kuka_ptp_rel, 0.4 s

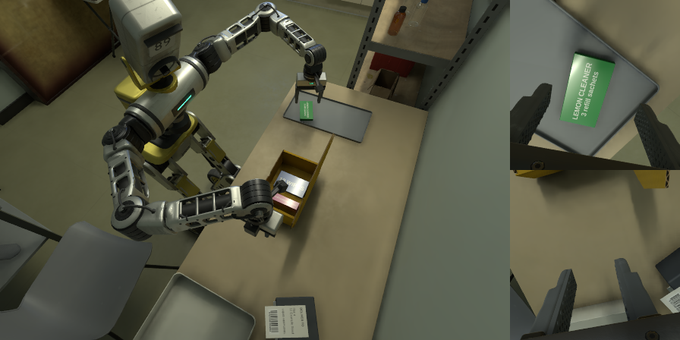R joints 104 38 -87 73 97 -104 -54, 526 -237 211, 0 0 -100, 100 0 0, 39. L joints 113 71 -113 102 97 -87 -34, 418 372 107, 0 -1 -100, -89 -45 0, 82. Torso joints 335. Base. Camera 654 -424 908, -28 42 -86, 87 49 -5

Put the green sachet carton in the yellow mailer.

R: PTP_REL {A1 0.01, A2 -0.01, A3 0.00, A4 0.07, A5 0.00, A6 0.00, A7 0.07}
L: PTP_REL {A1 -3.41, A2 3.21, A3 -1.06, A4 -1.01, A5 -2.59, A6 3.39, A7 -5.70}
